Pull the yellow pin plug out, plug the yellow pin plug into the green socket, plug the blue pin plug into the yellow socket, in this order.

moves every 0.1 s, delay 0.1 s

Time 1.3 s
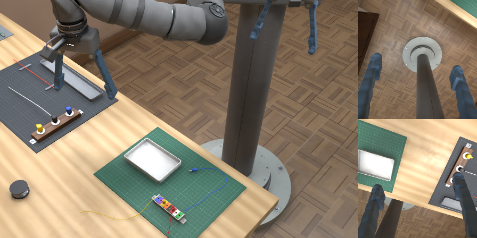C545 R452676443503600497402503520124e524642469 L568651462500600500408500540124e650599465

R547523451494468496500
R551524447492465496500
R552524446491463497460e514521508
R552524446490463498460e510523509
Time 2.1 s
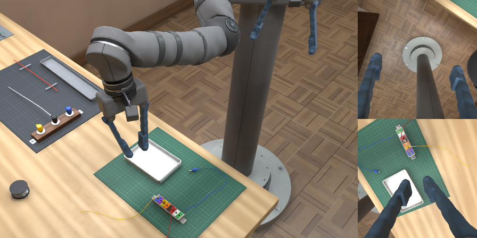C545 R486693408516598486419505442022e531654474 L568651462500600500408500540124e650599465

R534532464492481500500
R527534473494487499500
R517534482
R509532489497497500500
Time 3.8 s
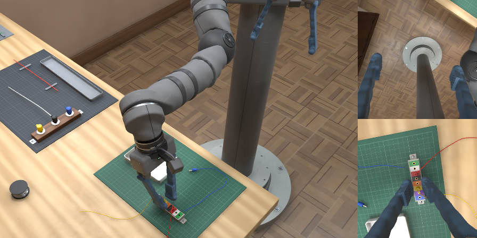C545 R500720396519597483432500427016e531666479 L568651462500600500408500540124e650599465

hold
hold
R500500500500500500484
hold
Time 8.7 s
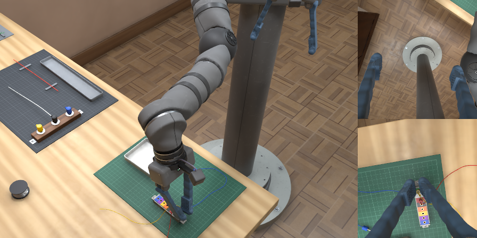C545 R510719387519596479432497427006e531663478 L568651462500600500408500540124e650599465

R498502501
hold
R498503501
R498504501
R498505501
R498506501
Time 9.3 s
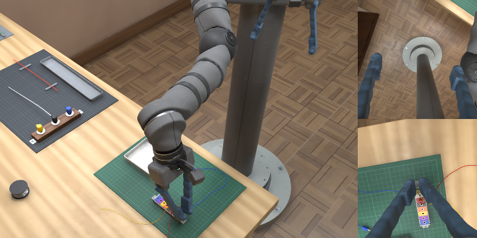C545 R510719387519596479432497427006e531663478 L568651462500600500408500540124e650599465

R498506501
R498506501
R498507501
R498508501
R498509501
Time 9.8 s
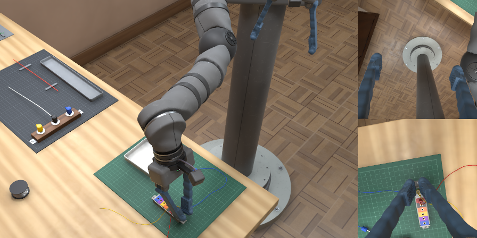C545 R510720387519596479432497427006e531663478 L568651462500600500408500540124e650599465

R499500500500500500500
hold
R499500501
hold
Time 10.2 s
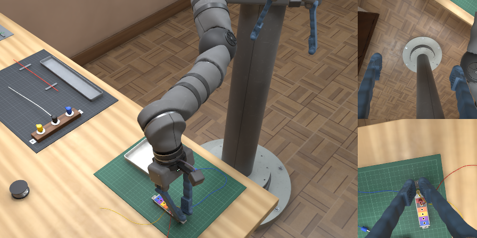C545 R510720387519596479432497427006e531663478 L568651462500600500408500540124e650599465

hold
hold
R498501501
R498501502
R497501502
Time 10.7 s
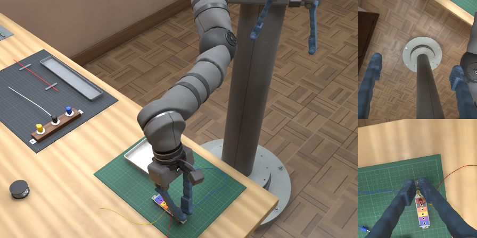C545 R510719387519596478432497427006e531664478 L568651462500600500408500540124e650599465

R497501502
R498502502
R498503502
hold
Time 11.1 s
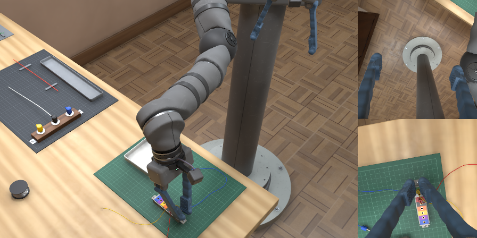C545 R509719388519596478432497427006e531664478 L568651462500600500408500540124e650599465

R499504501
R499505501
R499506501
R499506501
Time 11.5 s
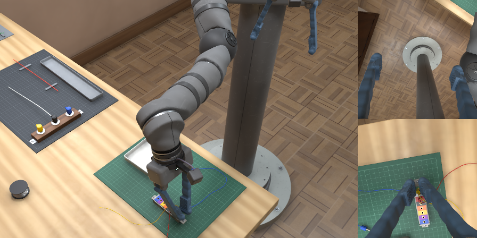C545 R509720388519596478432497427006e531664478 L568651462500600500408500540124e650599465

R499507501
R499508501
R499508501
R499509501
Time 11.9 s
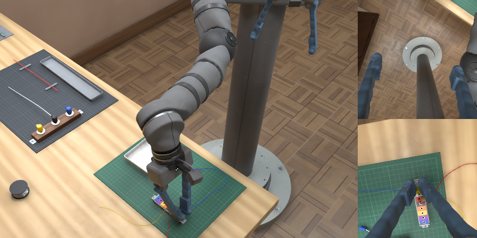C545 R509720388519596478432497427006e531664478 L568651462500600500408500540124e650599465

R499509501
R499510501
R500500500
hold
hold
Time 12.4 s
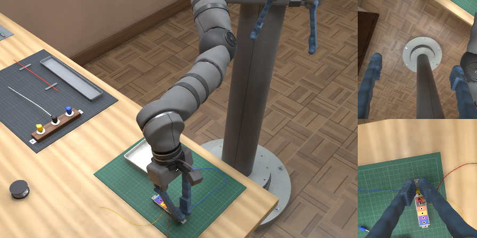C545 R509720388519596479432497427006e531664478 L568651462500600500408500540124e650599465

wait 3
R499501501
R499502501
R500503501
R500504501
R500505501
R500506501
R500507501
R500508501
R500509501
R499510501
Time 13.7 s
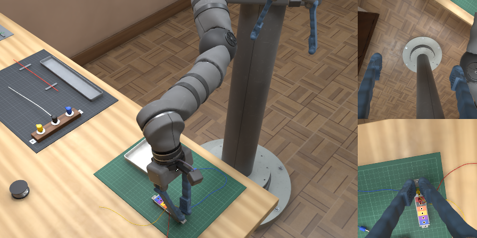C545 R509720388519596478432497427006e531664478 L568651462500600500408500540124e650599465

hold
hold
R499506502
hold
hold
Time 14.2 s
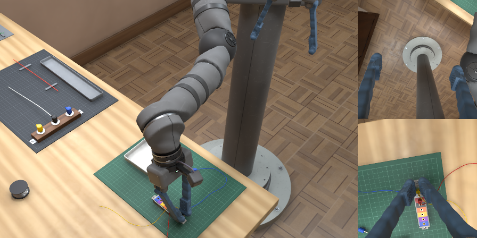C545 R509721388519596478432497427006e531664478 L568651462500600500408500540124e650599465

R499503502
R499501502501500500510
R499500502501500500507
hold
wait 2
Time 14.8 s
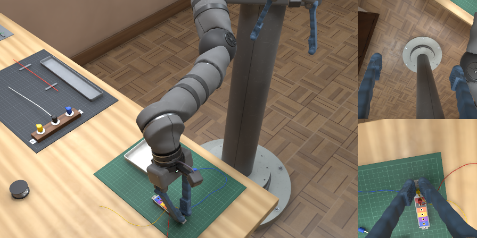C545 R509722388519596479432497427013e531664478 L568651462500600500408500540124e650599465

hold
R501499500
R500492500
R499484502500500501500
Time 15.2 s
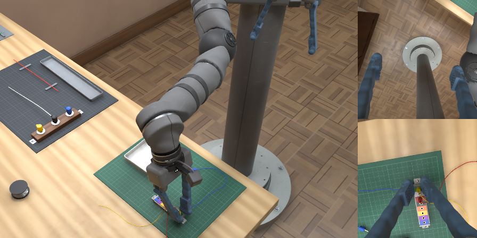C545 R509721388519596479432497427013e531664478 L568651462500600500408500540124e650599465

R497475504499498504500e505502502
R497472507498496509500e507510507
R498474514497492516500e512524516
R501478522496488523513e514536525
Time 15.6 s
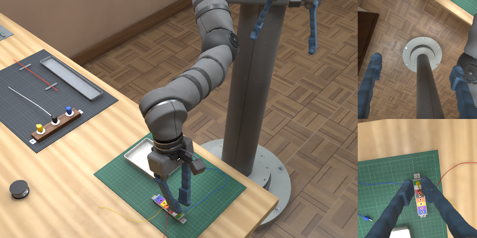C545 R507712391510597477436489424013e534667480 L568651462500600500408500540124e650599465

R503484528496484529500e509545533
R506488531498482533500e499549537
R507493531500482535500e486547536
R507496530502482536500e478542533
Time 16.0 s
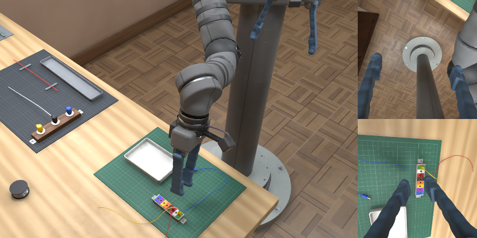C545 R509706401479594472460466415026e535683492 L568651462500600500408500540124e650599465

R507499530505483536500e484533530
R507499529507483536500e496526528
R507499529509485536500
R506498529511487537500e506518525
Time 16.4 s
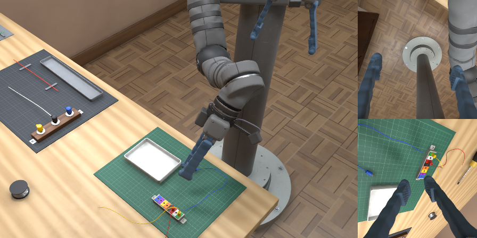C545 R511706411447579470495461408026e532694503 L568651462500600500408500540124e650599465

R507500530513489537500e501516523
R508502530514490536500e499515521
R508508529515492534500e497513519
R508514526515494532500e499511517
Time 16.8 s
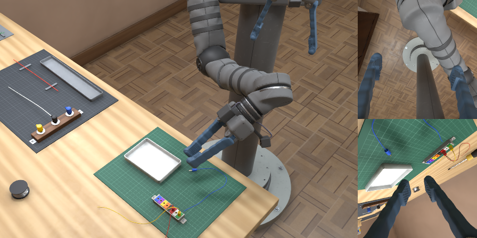C545 R514706421421555472520480404026e532699511 L568651462500600500408500540124e650599465

R505521518513496527500e499507511
R503525509510498521500
R501524503506499512500
R500520501
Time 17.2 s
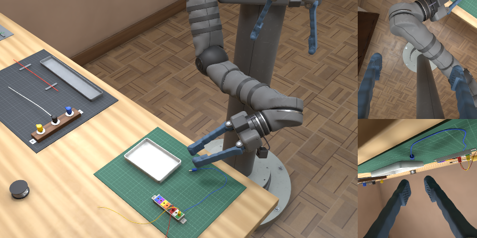C545 R515714426410535475526499404026e532701513 L568651462500600500408500540124e650599465

R500513500501500501500
hold
hold
hold
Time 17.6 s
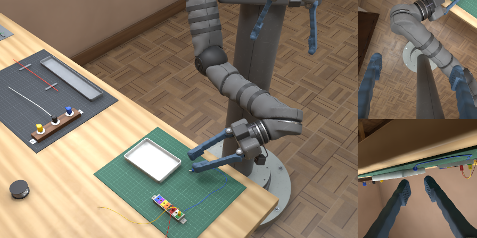C545 R515717426409534475526500404026e531701513 L568651462500600500408500540124e650599465

hold
R501505500500501500491
R502509500500502500500
R502511500500502500500
R502511500500502500500
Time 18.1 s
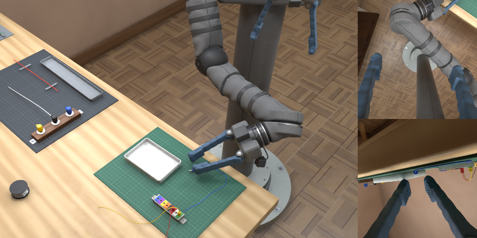C545 R516720426409534477525500403017e532700512 L568651462500600500408500540124e650599465

R501509500
R500507499500501499500
R500504499500501499500
R499502500
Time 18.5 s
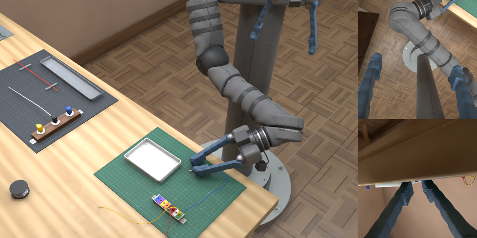C545 R516722426409534478523500403018e532700511 L568651462500600500408500540124e650599465

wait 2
R499501500500500500491
hold
R499505501
R499508501
R499509501
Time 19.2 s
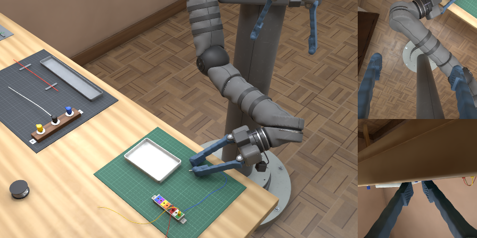C545 R516722426408534479523500403014e532700511 L568651462500600500408500540124e650599465

hold
hold
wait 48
R500501499500500500500
hold
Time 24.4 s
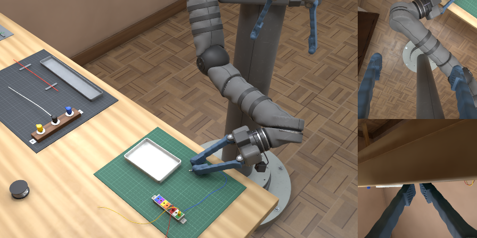C545 R516722426408533478523500403009e532700511 L568651462500600500408500540124e650599465

hold
R500501500500500500495
R500500500
hold
hold
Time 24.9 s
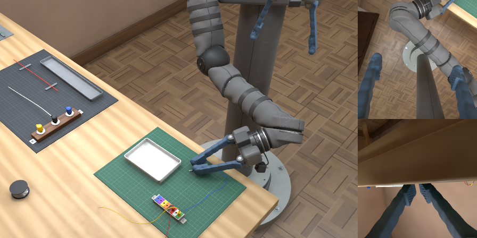C545 R516722426408533478523500403006e533699511 L568651462500600500408500540124e650599465

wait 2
R500502500500500500510
R499506501500500499500
hold
R498502500501500498500
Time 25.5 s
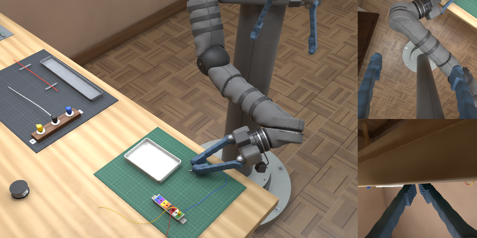C545 R516722425408533478523499403015e532699511 L568651462500600500408500540124e650599465

R497501502
R497500502501500499494
hold
hold
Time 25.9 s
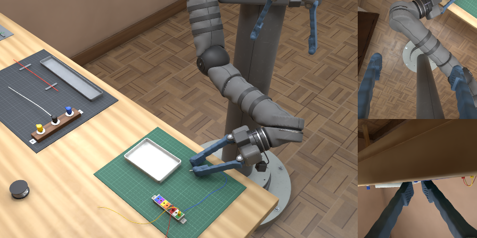C545 R516722426409535478523500403016e532700511 L568651462500600500408500540124e650599465

R499503500
R500507500
R500509501500500500492
hold
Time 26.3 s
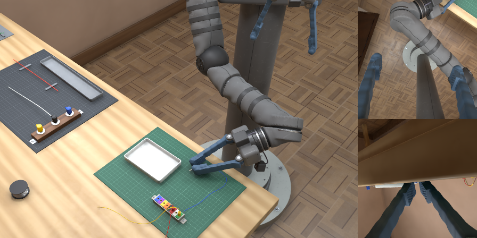C545 R515722426408534478523500403006e532700511 L568651462500600500408500540124e650599465

hold
hold
hold
hold
R500503501501501498500
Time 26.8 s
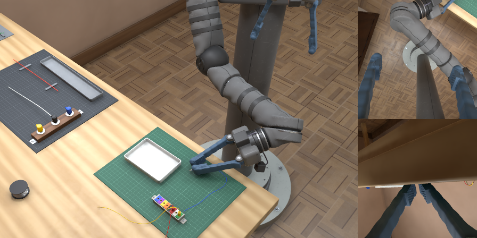C545 R515722426408533478523500403005e532700511 L568651462500600500408500540124e650599465

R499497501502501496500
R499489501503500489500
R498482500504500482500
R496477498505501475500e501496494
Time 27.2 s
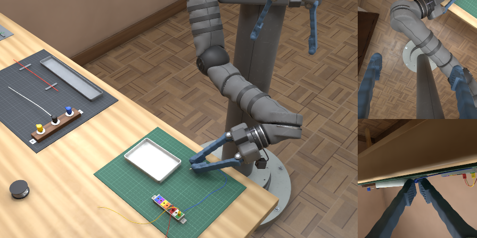C545 R515720426413544479523500403005e533700512 L568651462500600500408500540124e650599465

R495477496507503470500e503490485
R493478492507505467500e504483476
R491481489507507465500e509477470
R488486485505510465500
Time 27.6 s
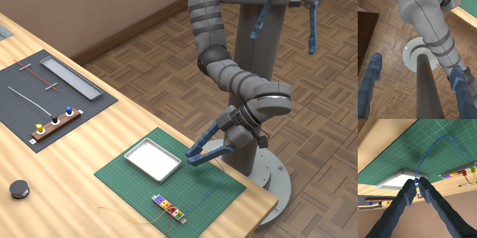C545 R513712424435575488518500402005e534695506 L568651462500600500408500540124e650599465

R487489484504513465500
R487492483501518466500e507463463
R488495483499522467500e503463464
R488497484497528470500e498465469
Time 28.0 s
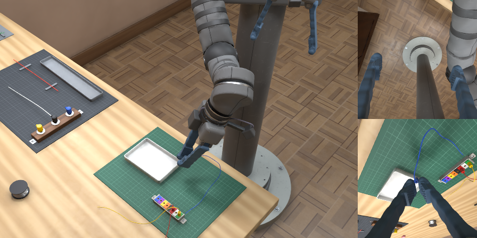C545 R507709417474597501494499400005e536683493 L568651462500600500408500540124e650599465

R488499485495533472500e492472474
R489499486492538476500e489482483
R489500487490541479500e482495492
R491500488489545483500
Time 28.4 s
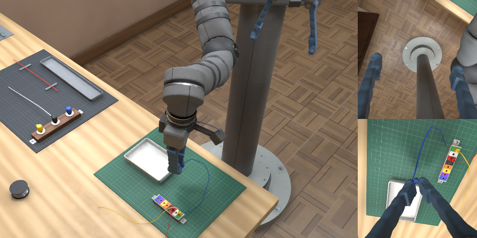C545 R504709413500600498456499410005e533676485 L568651462500600500408500540124e650599465

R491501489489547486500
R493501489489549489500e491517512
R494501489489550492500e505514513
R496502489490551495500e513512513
